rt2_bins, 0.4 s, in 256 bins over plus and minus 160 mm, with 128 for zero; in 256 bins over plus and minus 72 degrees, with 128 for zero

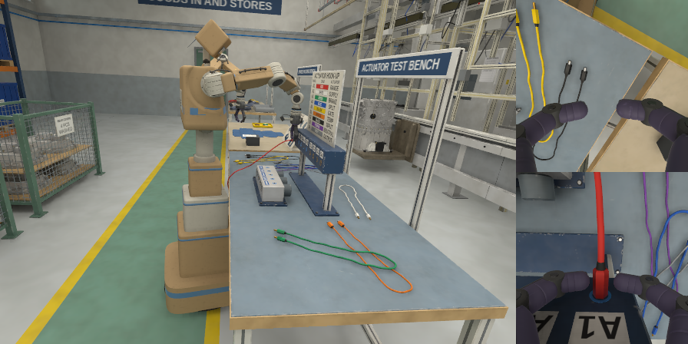R 488 -144 218, -1 0 -100, 20 98 0, 21, tips 0 -19 130, 0 18 130. L 293 362 240, 0 0 -100, -31 95 0, 25, tips 0 21 130, 0 -21 130. Base. Camera -171 -1610 550, 28 91 -32, 96 -28 5

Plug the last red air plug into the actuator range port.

0 97 127 173 128 128 128 212 128 128 128 128 128 128 128 128 128 128 128 128 204 128 128 128 128 128 128 128 128 128
